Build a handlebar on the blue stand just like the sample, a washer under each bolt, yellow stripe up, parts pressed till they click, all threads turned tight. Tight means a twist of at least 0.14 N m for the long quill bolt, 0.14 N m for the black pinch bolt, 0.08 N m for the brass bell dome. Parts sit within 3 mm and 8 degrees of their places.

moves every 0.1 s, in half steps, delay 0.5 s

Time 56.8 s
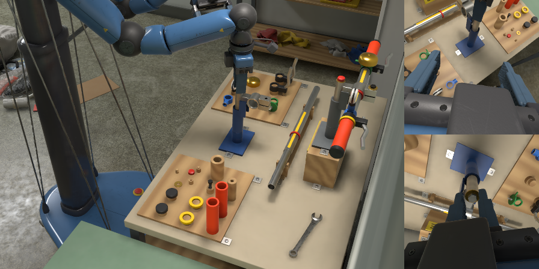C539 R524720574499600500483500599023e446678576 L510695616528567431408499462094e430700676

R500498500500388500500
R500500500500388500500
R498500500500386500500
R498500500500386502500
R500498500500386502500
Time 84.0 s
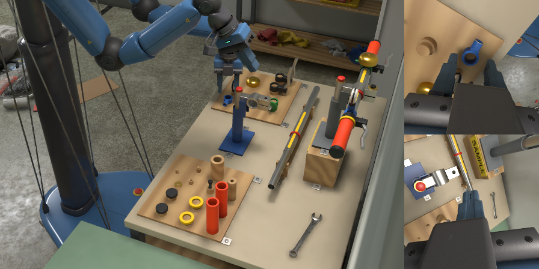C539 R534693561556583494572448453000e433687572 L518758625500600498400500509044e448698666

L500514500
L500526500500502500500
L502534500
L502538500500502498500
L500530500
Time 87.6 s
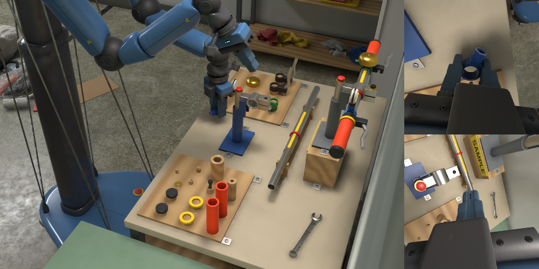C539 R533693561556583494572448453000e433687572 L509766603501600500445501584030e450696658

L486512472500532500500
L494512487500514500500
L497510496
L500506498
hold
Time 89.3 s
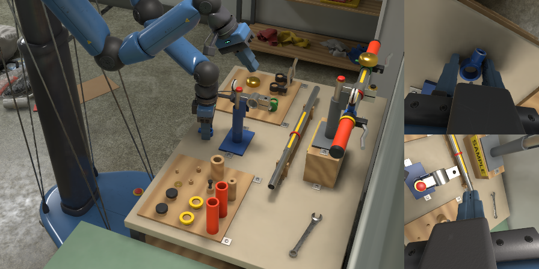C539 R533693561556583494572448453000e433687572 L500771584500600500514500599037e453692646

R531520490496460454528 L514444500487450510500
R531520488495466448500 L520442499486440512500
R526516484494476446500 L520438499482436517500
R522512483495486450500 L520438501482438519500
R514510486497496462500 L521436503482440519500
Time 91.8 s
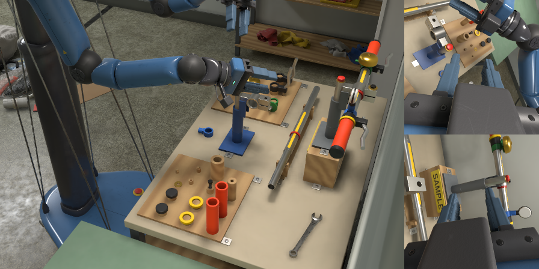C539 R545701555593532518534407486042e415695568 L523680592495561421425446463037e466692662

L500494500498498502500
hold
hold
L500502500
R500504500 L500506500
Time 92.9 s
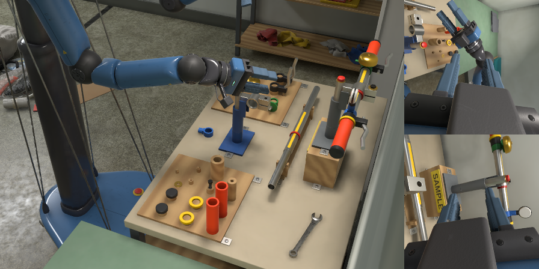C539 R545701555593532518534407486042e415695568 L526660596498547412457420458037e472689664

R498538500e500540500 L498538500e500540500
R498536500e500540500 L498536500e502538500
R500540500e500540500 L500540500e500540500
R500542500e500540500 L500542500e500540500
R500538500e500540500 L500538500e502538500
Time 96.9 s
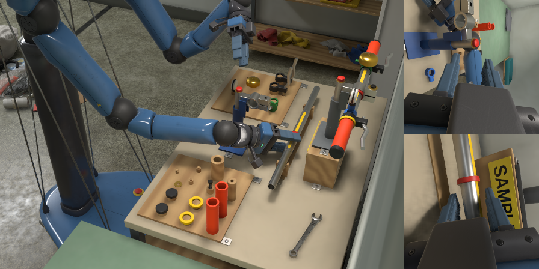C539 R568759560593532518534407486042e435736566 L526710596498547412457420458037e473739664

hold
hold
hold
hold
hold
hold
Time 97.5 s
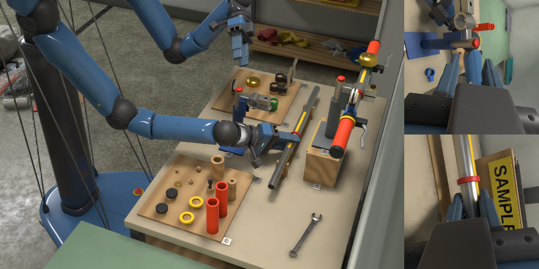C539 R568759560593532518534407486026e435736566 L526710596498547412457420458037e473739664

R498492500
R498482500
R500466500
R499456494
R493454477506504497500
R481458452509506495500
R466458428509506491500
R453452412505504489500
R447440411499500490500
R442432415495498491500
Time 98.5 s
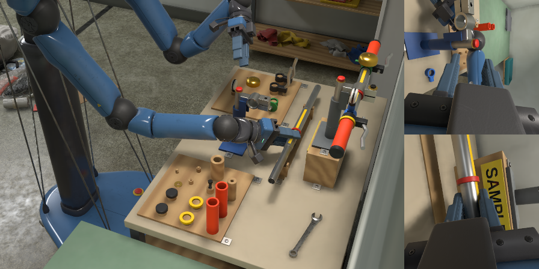C539 R568755559593533518535407486026e435736566 L526710596498547412457420458037e473739664

R436432418495496491500
R432436419497496490500
R428446417505500491500
R424458416513502492500
R419470414517504494500
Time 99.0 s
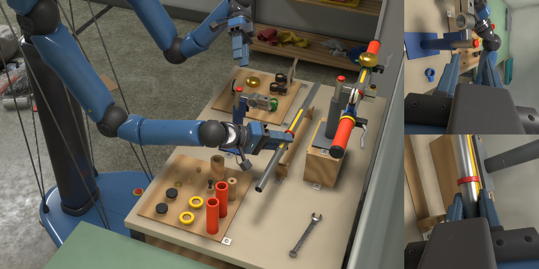C539 R558742539595526516529406482026e429739560 L526710596498547412457420458037e473739664

R415478415518504496500
R412486417516504500500
R408494422511502505500
R408506432499500510500
R412514448490496516500
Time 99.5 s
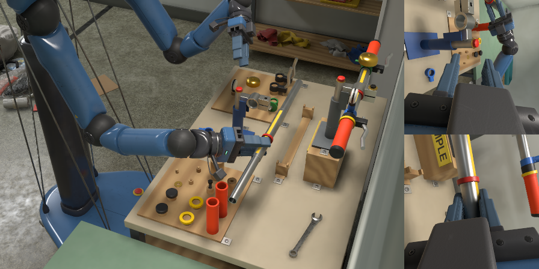C539 R538727517597519518522404482026e420740552 L526710596498547412457420458037e473739664

R438514476486492514500
R466510501487490510500
R487506508493494505500
hold
R500498502
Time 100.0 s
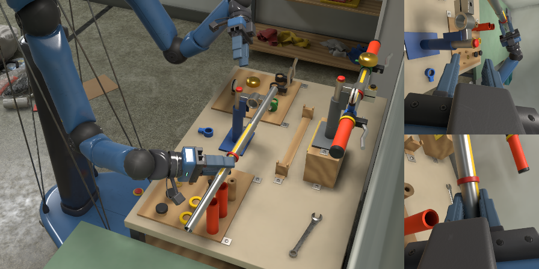C539 R513725495596521517525407473025e411741544 L526710596498547412457420458037e473739664

hold
R498496502
R499496506504498497500
R500496512
R499496508502498500500
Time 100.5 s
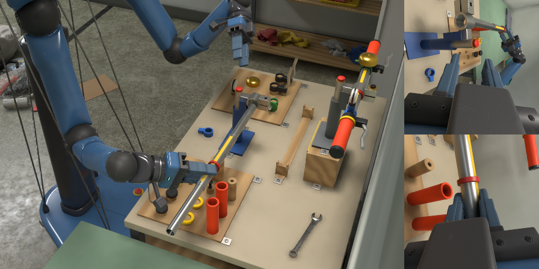C539 R504728493593531520534408484025e409741542 L526710596498547412457420458037e473739664

R499496504
hold
hold
hold
hold
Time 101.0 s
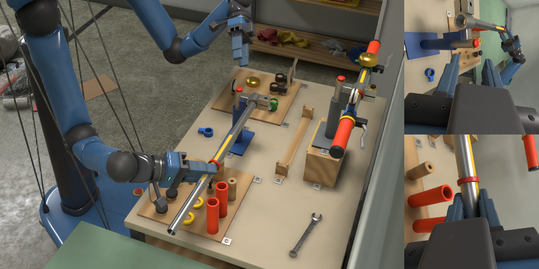C539 R504727493593530521534408483025e409741543 L526710596498547412457420458037e473739664

R498494502
hold
hold
hold
R500498500
R500498500500500500500
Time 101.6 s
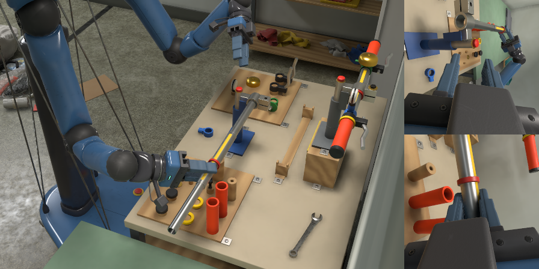C539 R504727494593531522535408483025e409741543 L526710596498547412457420458037e473739664

R501498504
R501498508
R504498516502500500500
R507496519
R504496514
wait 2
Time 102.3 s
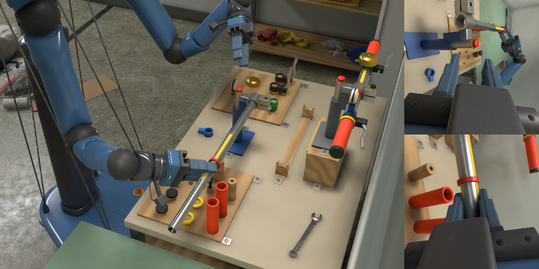C539 R504727494592531522535408484025e409741543 L526710596498547412457420458037e473739664

hold
R504496512
R510496525
R516496544
R524498559
R528496569
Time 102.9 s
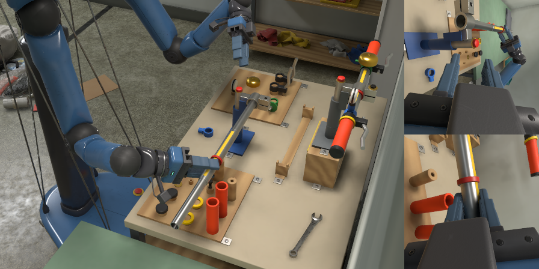C539 R506727497592532522535408483025e409742544 L526710596498547412457420458037e473739664

R528496571
R528496573
R528498573
R528496571
R528496571
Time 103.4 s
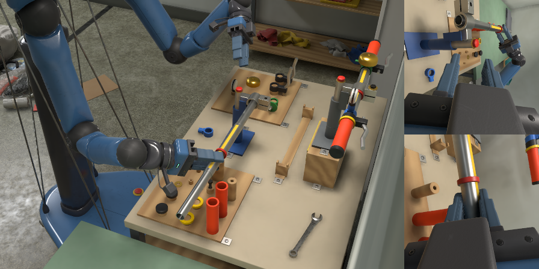C539 R510727506592532521535408483025e409743549 L526710596498547412457420458037e473739664

R528498571
R528498571
R530496572
R530496572
R528496569
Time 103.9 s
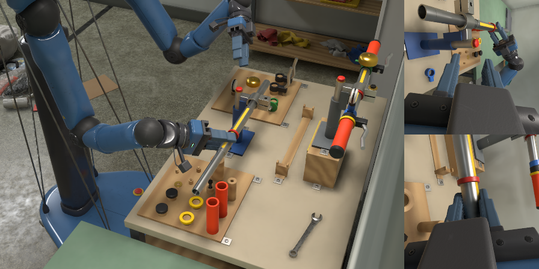C539 R518727526592532521535408483025e409746558 L526710596498547412457420458037e473739664

R523496563
R517496548502498500500
R510498529
R504498514
hold
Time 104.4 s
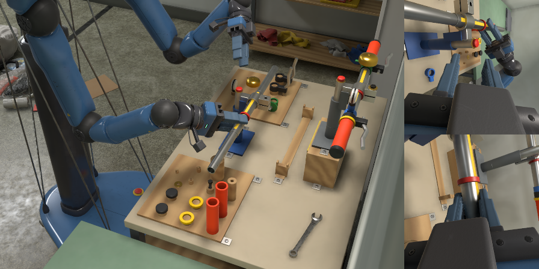C539 R527728546592532521535408483025e410747565 L526710596498547412457420458037e473739664

hold
R500496502
R501496506
R504496512
R506496517500502500500
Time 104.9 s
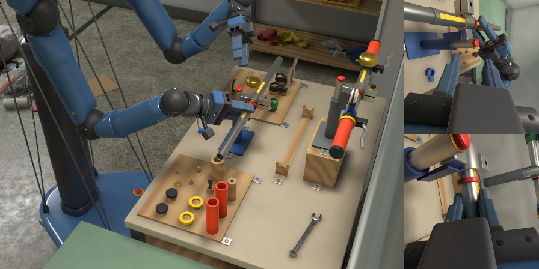C539 R532728557592532522536408483025e412747568 L526710596498547412457420458037e473739664

R507496521
R510496529
R515496536
R518496542
R516496542
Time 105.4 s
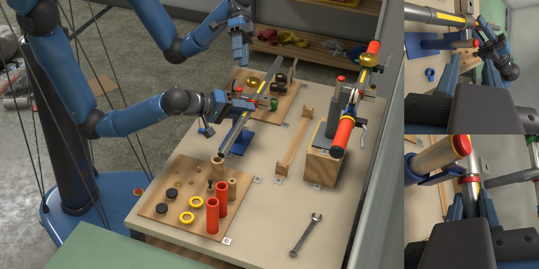C539 R533728558592532522536408483025e412747568 L526710596498547412457420458037e473739664

R516496544
hold
hold
hold
hold
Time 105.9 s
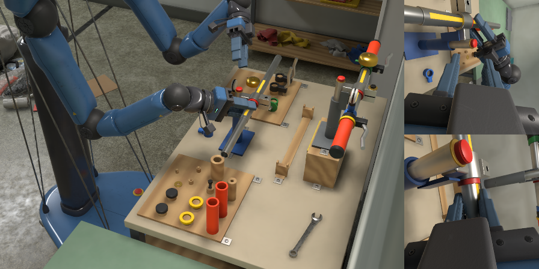C539 R533727559592534518537408485025e413746569 L525710594498548412457420458037e473739663

hold
hold
R504496518508494497500
R496496499
R495496497
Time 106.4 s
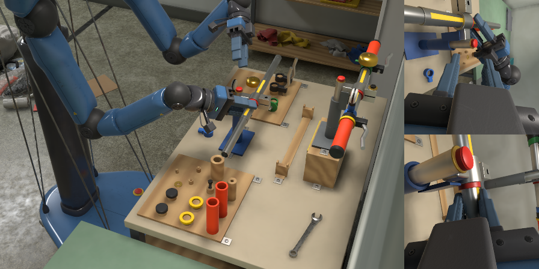C539 R534727560592534518537408485025e413746570 L526710595498548412457420458037e473739664

hold
hold
hold
R498498500504498499510
R498498498504498499507
hold
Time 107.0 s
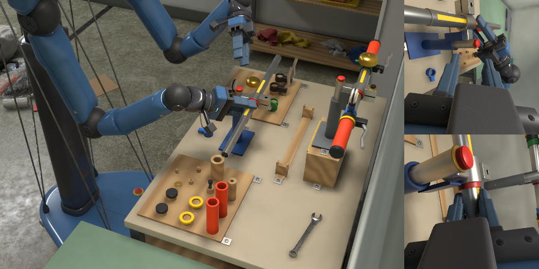C539 R534727560592533520536408485024e413747569 L527710598499547412457420458037e473739664

hold
R496500499 L500502498500500500534
R490498497 L508512501502494498500
R481494497500500502531 L517526506505486493500
R465488493 L528548512510476486500
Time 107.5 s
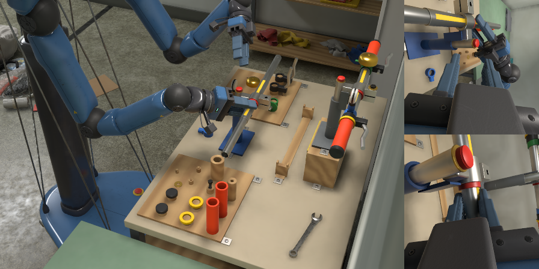C539 R534727560592533520536408485025e413747569 L526710597499547412457420458037e473739664

R450484489502500500500 L539568517515466480500
R444490492505498503500 L544578522520464473500
R446504502510496513500 L546582528526464470500
R455538523524494529500 L545584532532466467500
R462570544534490544500 L543584536535470465500
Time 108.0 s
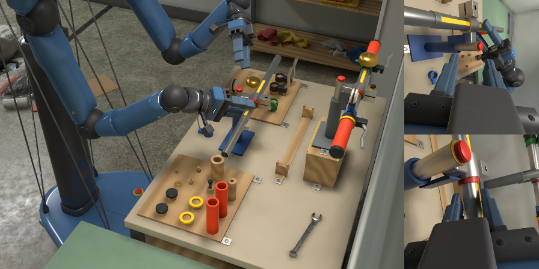C539 R531726559592533521537408484031e411747569 L528713597504549413457422454048e470740664

R463582550538488553500 L540580539539476464500
R459580550538488557500 L534576540543482464500
R455578551535490560500 L527568537545488463500
R452574549531490560500 L521558533542492468500
R452568545528492559500 L514542524531496477500
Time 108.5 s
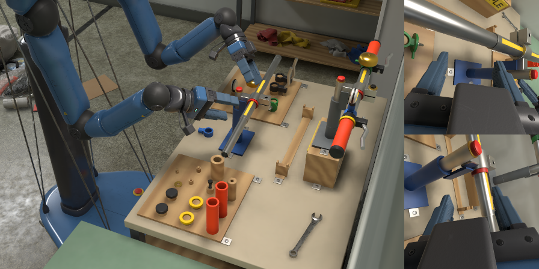C539 R517728560587541527547415476062e405749569 L540735603543559432459446427071e454747666

R453562541524494555500 L508526515520500485500
R464546529516494542500 L503510508511500492500
R476526517510496527500 L500502502
R487510510504498514500
R496502503
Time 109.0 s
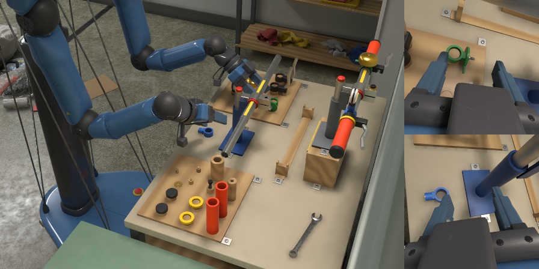C539 R505750574554565553584464460062e408748569 L549755613572560464461492408071e441750670

hold
R500500500500500500500
L502500500
R505508507 L512506496
R508520517 L521514493
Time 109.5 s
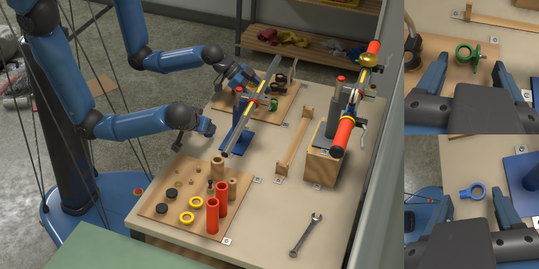C539 R497761581528571565592500461062e410747569 L550758615576558470461504408071e439750670

R511528523 L529520490502500498500
R512530525 L531522490
R509522521 L523518491
R506512511 L513510494
R501504506 L506502497
hold
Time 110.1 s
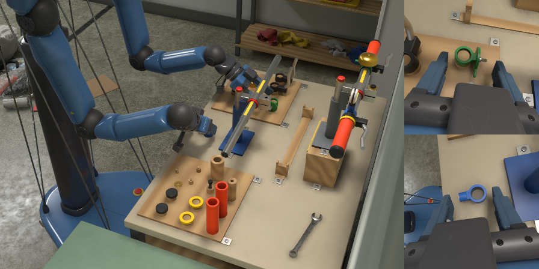C539 R498763583527571565592500461062e410747569 L552760614576558470461504408071e441750669

hold
R500500498500500500460 L500500500500500500460
R500500500500500500460 L500500500500500500460
R500498500500500500460 L500500500500500500460
hold
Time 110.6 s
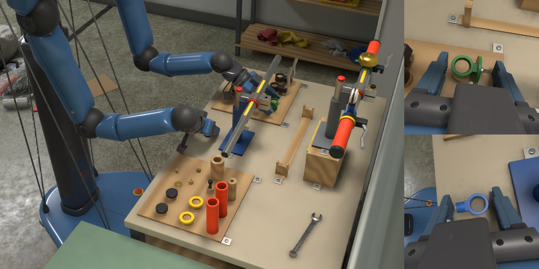C539 R500768588527571565592500461062e410747570 L558764612577557471461505408071e445749667

R500500500500500500460 L500498500500500500460
R500500500500500500490 L500498500500500500490
R500500500500500500490 L500498500500500500490
R500500500500500500490 L500500500500500500490
hold
hold
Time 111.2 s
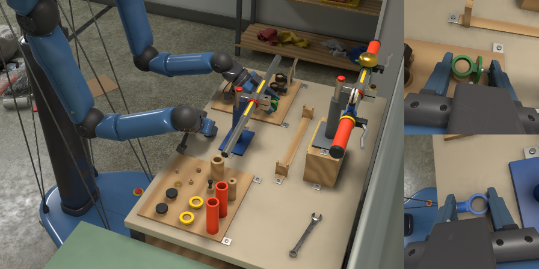C539 R500768587528571565592500461049e410747570 L558764612577557471461505408057e445749667

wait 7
R500492498 L498492500
R500482498502502500500 L498484500
R501470490505506503500 L500474500
R501460476509510509500 L501466504498498500500
R503456451522520515500 L502462514486496504500
R504458427533532522500 L503466524473492506500
R502458413538536525500 L507470535457486508500
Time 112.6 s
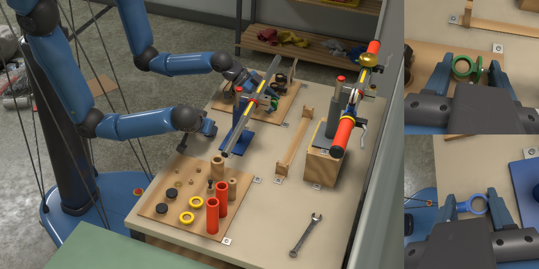C539 R500768587527571565592500461049e410747570 L558763612577557471461505408057e445749667

R499458409540536527500 L507474548445482510500
R501456407540536527500 L506474554441482510500
R501456405540534525500 L506472556439480511500
R501458405542534522500 L506470554439480511500
R502460403541534520500 L507468550439482511500
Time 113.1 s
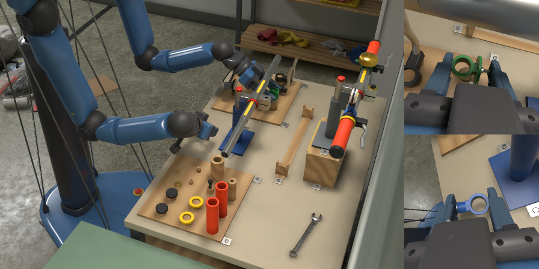C539 R501756574532561572581522445049e413746565 L558754616576555466466490407057e446749668

R504462398541534520500 L507464548437484509500
R506466398542534522500 L506456542436486507500
R510468398541536520500 L506444529436490507500
R512466397541536518500 L506434517436496505500
R516466399543534520500 L504432499440504504500
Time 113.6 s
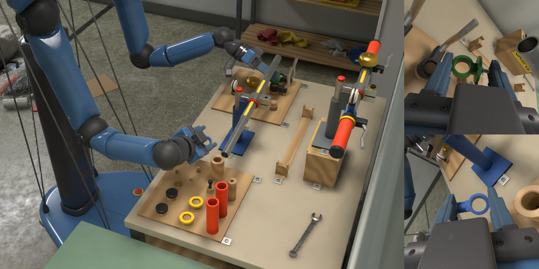C539 R500745548546539579551562440049e415743553 L560746631578540452486436424057e441750673

R523464404547532520500 L500440484446508504500
R538458422549526517500 L497458478460510504500
R549458447546518514500 L497476478478510503500
R545466475536510511500 L500490486490506501500
R534478497521504507500
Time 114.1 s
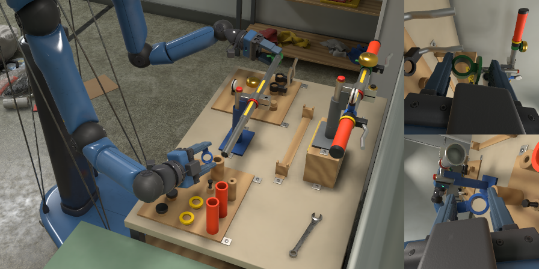C539 R503735519566519572519590460049e416738540 L562732639581513442498403475057e439750676

R519488505510502503500
R505496503
L498498500
hold
hold
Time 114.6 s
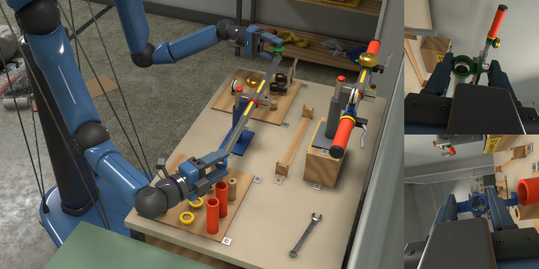C539 R513725503577501564501600497049e420730530 L562724634576500435500400501057e442750675

hold
R501500510498500500500 L497500494
R502500516 L494500489
R504498516 L494498487
R504498512 L496498488
R497500508 L503500492
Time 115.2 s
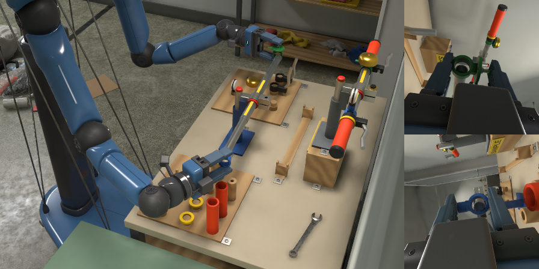C539 R514724503577500563500600500049e421730530 L562724634576500435500400501057e442750675

R491500505 L509500495
R491500505500502500500 L510498497500502500500
R493500505500506500500 L506500497500506500500
R495500505500512500500 L501500496500512500500
R499500506500518500500 L499500494500518500500
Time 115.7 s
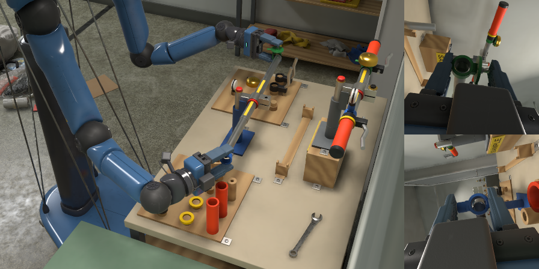C539 R515724506577501563500600499049e421731532 L561723632576500435500400501057e441750675

R501500508500518500500 L497500492500520500500
R503500508498516500500 L495500493500518500500
R503500506500510500500 L495500495500512500500
hold
hold
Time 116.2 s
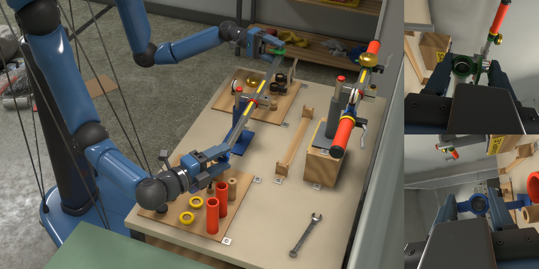C539 R513724507581500559500600499049e418735536 L563724630573500431500400501057e444750675

hold
R500500502498504500500 L498500498500504500500
R501500504498508500500 L495498495500508500500
R504500512500514500500 L494500487502514500500
R505500522500516500500 L493500479500516500500
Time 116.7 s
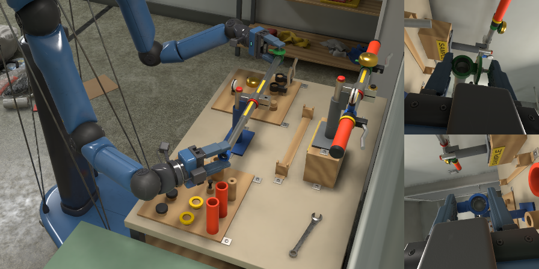C539 R514724509587500549500600500049e414739542 L562724629563499423500400501057e449749676

R505500536500512500500 L491498465500512500500
R509500551500506500500 L487498451500508500500
R517500560 L482498442
R521502566 L475498437500502500500
R526502567500500500500 L473500435
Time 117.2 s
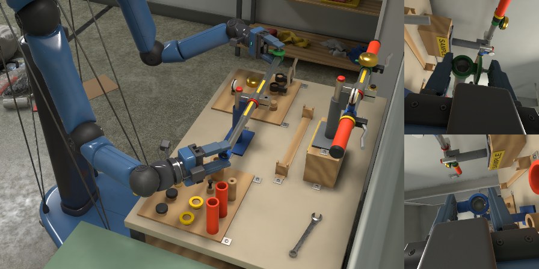C539 R514724510590500543500600499049e412741545 L561724627559499419500400500057e451748676

R526502567 L473500435
R525502565 L473500439
R525502561 L476498445
R522502554 L479498454
R518502544 L483500464
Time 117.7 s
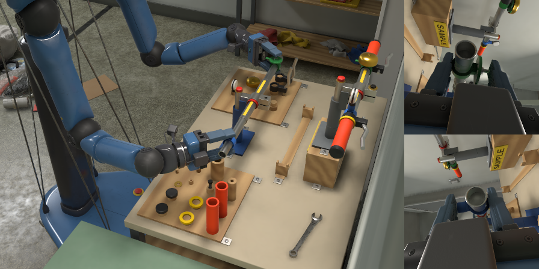C539 R518724523593500537500600499049e409745555 L557723613553499415500400500057e450748673

R513502535 L488500475
R510502529 L492498483
R510502529 L494498487
R510504531 L494498487
L494498487
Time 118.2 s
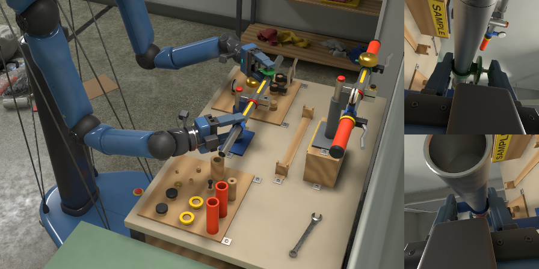C539 R525724539593500536501600499049e408747562 L550723597553500415500400500057e447749670

L494498485
R510504529 L491498479
R510504527 L490498475
L490498475
R510504529
